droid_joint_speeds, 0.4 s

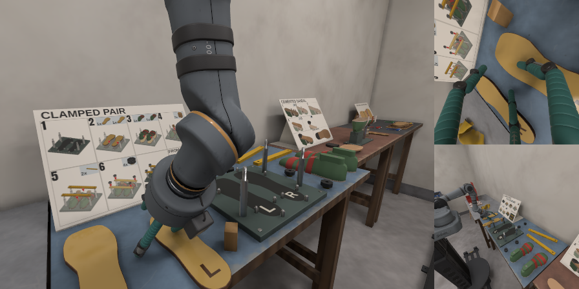R joints -91 80 71 118 20 -56 -135, 518 227 30, 63 5 -78, -30 -90 -31, 94. Torso joints 836. Base. Camera 149 352 311, 76 -60 -26, -62 -79 0

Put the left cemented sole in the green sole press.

[-0.06, 0.20, -0.21, 0.32, -0.08, -0.13, 0.04, 0.26, 0.000, 0.000, 0.000, 0.000]
